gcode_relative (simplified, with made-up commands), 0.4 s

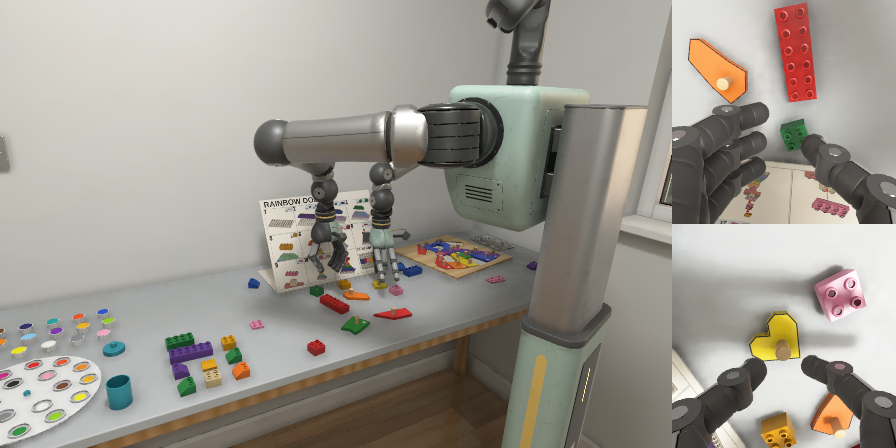R 463 -77 57, -6 3 -100, -84 53 7, 24, tips 0 -22 145, 23 102 129, 0 20 147, -23 103 129. L 510 109 110, -2 -6 -100, 26 96 -7, 24, tips 0 22 145, 23 -20 146, 0 -20 147, -23 -20 147. Base. Camera -341 912 608, 68 -67 -30, -69 -72 3

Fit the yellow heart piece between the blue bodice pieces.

T1 G91 G1 X-1.8 Y1.1 Z-9.4 A0.0 B0.0 C0.0 S24.6
T2 G91 G1 X0.0 Y0.0 Z0.0 A0.0 B0.0 C0.0 S24.5
